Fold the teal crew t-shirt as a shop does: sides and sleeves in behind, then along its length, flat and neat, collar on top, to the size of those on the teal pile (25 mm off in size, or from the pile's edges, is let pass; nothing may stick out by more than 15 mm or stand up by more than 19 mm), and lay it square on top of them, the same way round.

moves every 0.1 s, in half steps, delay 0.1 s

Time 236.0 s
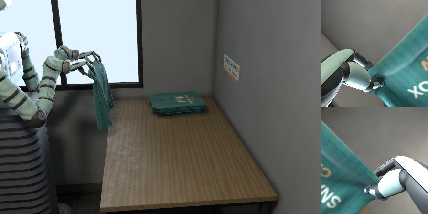C523 R418626647571571503571429503004t513528605i520544606m502545607e362657586 L415625700571571503430571497002t512471605i517456606m503455607e322668705

R491496502 L492496500 B502499499
L494496500
hold
hold
hold
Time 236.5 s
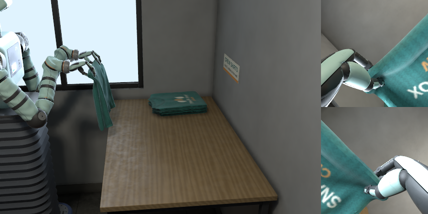C523 R417625647571571503571429503004t513528605i520544606m502545607e362657587 L415625700571570503430571497002t512471605i517456606m503455607e322668705

hold
hold
hold
hold
hold
hold
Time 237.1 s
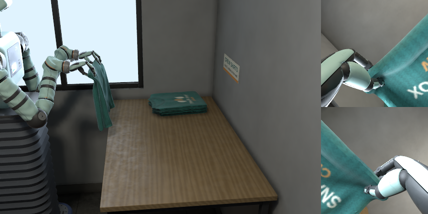C523 R418625647571571503571429503004t513528605i520544606m502545607e362657587 L415625700571571503430571497002t512471605i517456606m503455607e322668705

hold
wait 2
B506500501
B516499504
B528498506
B539498509
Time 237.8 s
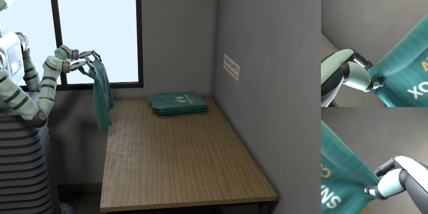C523 R420625648571570504570429503004t513528605i520544606m502545607e370657587 L417625701571570504430571497002t512471605i517456606m503455607e328668705

B549498511
B556497512
B560497513
B562497514
B562497514
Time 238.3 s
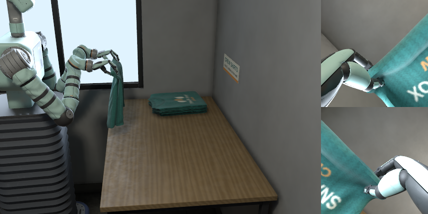C523 R448626654570571506571429506004t513528605i520544606m502545607e395657591 L443625707571571506430571494002t512471605i517456606m503455607e350668708

B559497514
B554497513
B547497510
B536498508
B525499506
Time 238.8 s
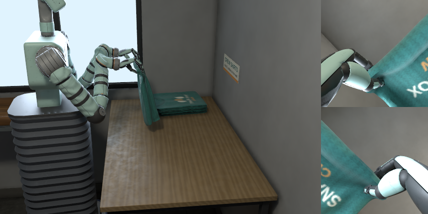C523 R478626663570571510570430509004t513528605i520544606m502545607e428657598 L471626716570571510430571490002t512471605i517456606m503455607e377668712

B513500503
hold
hold
hold
hold
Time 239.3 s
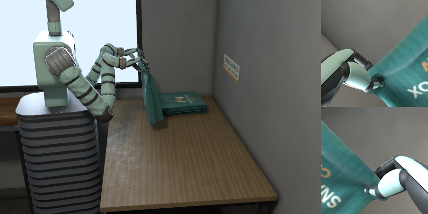C523 R482625665570570511570429510004t513528605i520544606m502545607e435657600 L474625718570570511431571490002t512471605i517456606m503455607e382668713

hold
hold
hold
hold
hold
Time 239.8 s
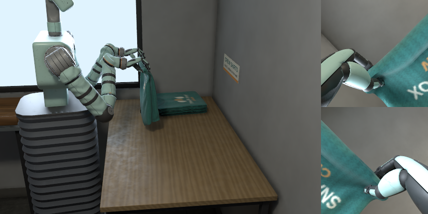C523 R484626665570571510570429510004t513528605i520544606m502545607e435657600 L476625718570571511430571490002t512471605i517456606m503455607e383668713

hold
hold
hold
hold
hold
